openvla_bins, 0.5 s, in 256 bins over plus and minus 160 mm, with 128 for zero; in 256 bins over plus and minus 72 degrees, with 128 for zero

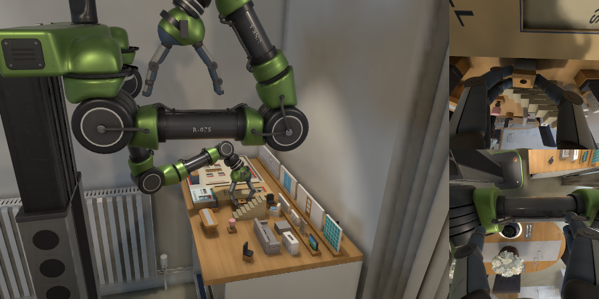R -84 -127 699, -1 93 37, 97 -8 21, 126, tips 0 -75 146, 12 74 147, -12 74 147. L 76 223 1455, 5 100 4, 99 -5 14, 29, tips 0 23 145, 12 -24 147, -12 -23 147. Base. Camera 1636, 1 -93 -37

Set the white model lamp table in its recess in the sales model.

128 128 128 128 128 128 255 128 128 128 128 128 128 128 128 128 129 84 138 128 161 142 29 128 128 128 128 128 128 128 129 128 128 128 128
